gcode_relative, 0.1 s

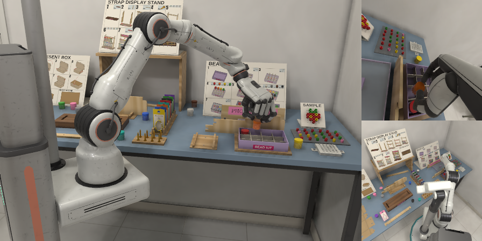R 727 -66 85, 2 2 -100, 29 -96 -1, 13, tips 25 41 155, 25 89 156, 9 63 91, -14 60 82, -31 59 74. Base. Camera -269 -928 543, 54 77 -34, 82 -57 1

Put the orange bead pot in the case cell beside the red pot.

G91 G1 X0.0 Y0.0 Z0.0 A0.0 B0.0 C0.0 S0.0
